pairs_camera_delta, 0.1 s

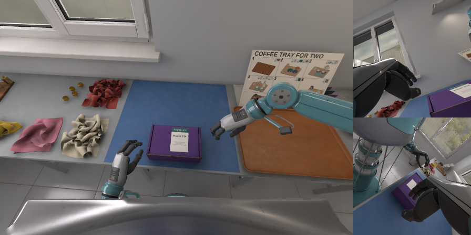R 182 68 533, 0 55 83, -99 9 -6, 40, tips 15 19 124, 21 74 125, 4 75 125. L -139 116 527, 39 -39 84, 13 92 37, 18, tips 15 -30 125, 21 -63 125, 4 -63 125. Base. Head 0 56. Camera 1427, 0 -56 -83

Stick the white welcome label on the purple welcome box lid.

R: position x=+36 y=+10 z=-8 rotation rx=-0.3 ry=+0.1 rz=-0.2 grip=+1 thumb thumb_x=+0 thumb_y=+0 thumb_z=+0 index index_x=+0 index_y=-1 index_z=+0 middle middle_x=+0 middle_y=+0 middle_z=+0 | L: position x=+0 y=+0 z=+0 rotation rx=+0.0 ry=-0.1 rz=+0.0 grip=+1 thumb thumb_x=+0 thumb_y=+0 thumb_z=+0 index index_x=-1 index_y=+1 index_z=+0 middle middle_x=+0 middle_y=+0 middle_z=+0 | base forward=+0 left=+0 turn_left=+0.0
